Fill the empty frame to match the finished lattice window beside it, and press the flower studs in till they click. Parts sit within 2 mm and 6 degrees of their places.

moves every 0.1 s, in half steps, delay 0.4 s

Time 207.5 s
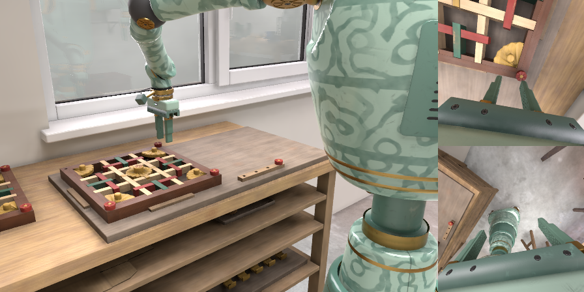C520 R636540507500600500600500498110e705483489 L459596527499600500434499575039e462499468

L620498461498486500500e515500532
L620500461500484500500
L620500461500484498500
L618500461498484498500
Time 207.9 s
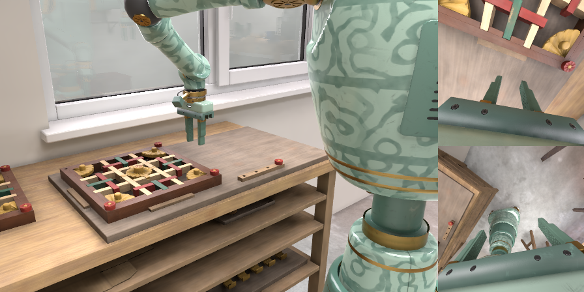C520 R636540507500600500600500498110e705483489 L484596519499600501426499567039e461498466

L618498463498484500500
L616500463500486500500
L600506467500488500500
L579512475500490498500e552522545
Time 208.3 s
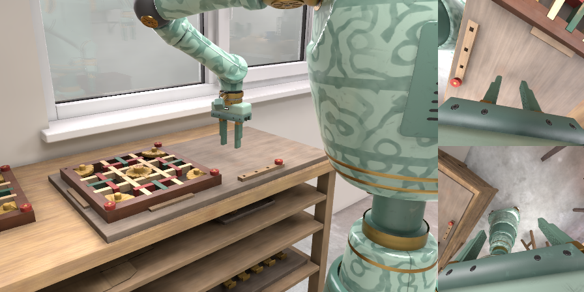C520 R636540507500600500600500498110e705483489 L511596512499600501419499559039e465499474

L548516484500494498500
L521518492
L506512497500498500500
hold
